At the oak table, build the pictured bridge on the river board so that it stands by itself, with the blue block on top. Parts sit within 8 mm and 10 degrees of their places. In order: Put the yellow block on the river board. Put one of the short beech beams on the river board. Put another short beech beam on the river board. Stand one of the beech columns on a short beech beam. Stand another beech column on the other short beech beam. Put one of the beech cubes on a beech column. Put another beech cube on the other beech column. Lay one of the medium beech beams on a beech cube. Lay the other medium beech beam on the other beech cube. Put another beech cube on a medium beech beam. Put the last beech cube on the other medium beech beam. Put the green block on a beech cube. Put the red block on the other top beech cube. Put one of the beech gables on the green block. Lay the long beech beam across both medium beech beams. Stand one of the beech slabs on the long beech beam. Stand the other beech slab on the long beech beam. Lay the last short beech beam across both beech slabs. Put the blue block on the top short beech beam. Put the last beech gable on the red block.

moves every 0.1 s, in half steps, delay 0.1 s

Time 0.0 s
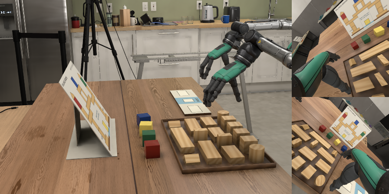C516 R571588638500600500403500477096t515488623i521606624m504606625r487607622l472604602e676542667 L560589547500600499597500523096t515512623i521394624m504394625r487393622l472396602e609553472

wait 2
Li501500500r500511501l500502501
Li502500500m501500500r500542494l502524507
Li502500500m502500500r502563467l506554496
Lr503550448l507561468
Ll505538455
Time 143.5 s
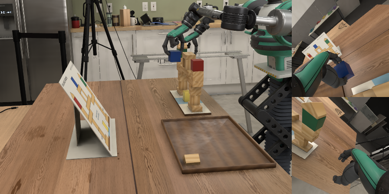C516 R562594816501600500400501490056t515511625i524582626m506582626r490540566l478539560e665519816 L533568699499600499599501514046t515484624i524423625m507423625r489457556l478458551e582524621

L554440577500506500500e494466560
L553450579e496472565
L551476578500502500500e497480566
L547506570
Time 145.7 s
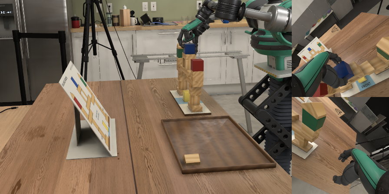C516 R562594817501600500400501490056t515511625i524582626m506582626r490540566l478539560e665519816 L551568724501600500600499509051t515487625i524421626m506421626r489457556l478458551e581519641

L501478498t500503500r500501501l500501501
L500460493t500501500r501503503
L498446476r500502506l501502505
L496444453l501501504
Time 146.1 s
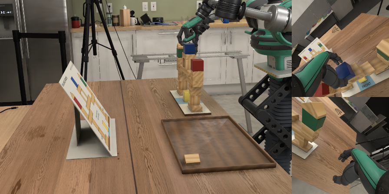C516 R562594817501600500400501490056t515511625i524582626m506582626r490540566l478539560e665519816 L551562723501600500600499509056t515490625i524418626m506418626r490460558l478459552e582516638

L493460426t500499500r500500503l501501506
L492482404r500500502e514496408
L491502394r500500502l500501504e519506399
L492514393r500500502l500500502e525518401
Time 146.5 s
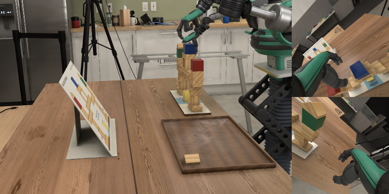C516 R562594816501600500400501490056t515511625i524582626m506582626r490540566l478539560e665519816 L549555704500600500600500509056t515489625i524418626m506418626r490460563l479461559e585515620

L491524394r500500502e530522404
L491528399r500500502e538522406
L493534400e543526414
L493536400
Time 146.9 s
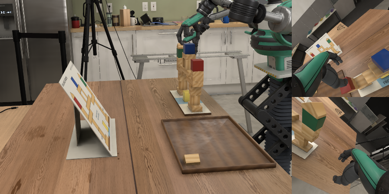C516 R562594816501600500400501490056t515511625i524582626m506582626r490540566l478539560e665519816 L547560684501600500600499509056t515489625i524418626m506418626r490460565l478461560e592521600

L493542400
L492544402500498500500
L491542403
L492542402
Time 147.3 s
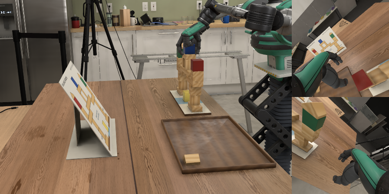C516 R562594816501600500400501490056t515511625i524582626m506582626r490540566l478539560e665519816 L545569662501600501599499510056t515489625i524418626m506418626r490460566l478461560e605528583

L493542403e569522448
L493544403497498501500e570514453
L492542402
L492540402500498500500
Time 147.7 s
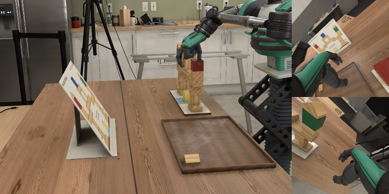C516 R562593816500600500400501490056t515511625i524582626m506582626r490540566l478539560e665519816 L543580639501600500599499511056t515489625i524418626m506418626r490460566l478461560e620532573

L493546403
L492544402
L492542402
L492542402499498502500
